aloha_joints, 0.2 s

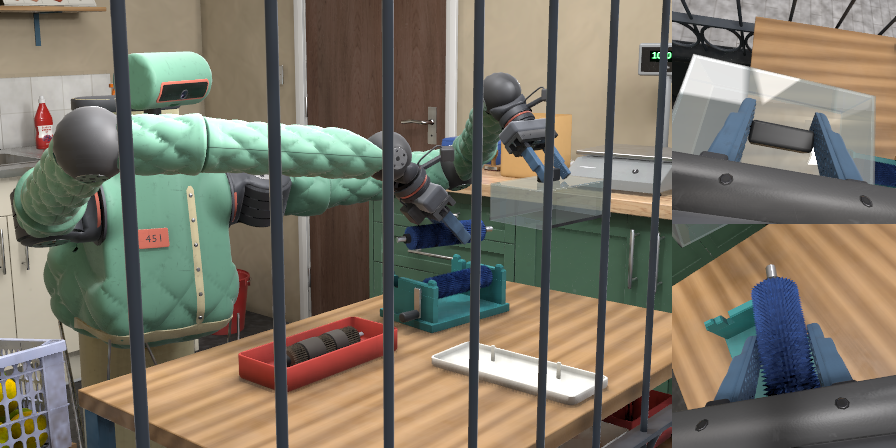R joints 112 8 -98 95 -70 40 1, 676 362 165, 7 68 -73, 100 -10 0, 43. L joints 62 91 -34 118 -103 79 36, 655 617 252, 68 11 -72, 16 -99 0, 52. Torso joints 463. Base. Camera 2033 -665 522, -85 49 -20, 50 87 -1
[1.083, 1.582, -0.587, 2.057, -1.796, 1.384, 0.627, 0.47, 1.948, 0.135, -1.710, 1.665, -1.224, 0.697, 0.016, 0.39, 0.463, 0.000, 0.000, 0.000]

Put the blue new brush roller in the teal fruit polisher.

[1.084, 1.583, -0.587, 2.057, -1.795, 1.385, 0.628, 0.38, 1.895, 0.124, -1.638, 1.688, -1.166, 0.756, -0.138, 0.30, 0.463, 0.000, 0.000, 0.000]
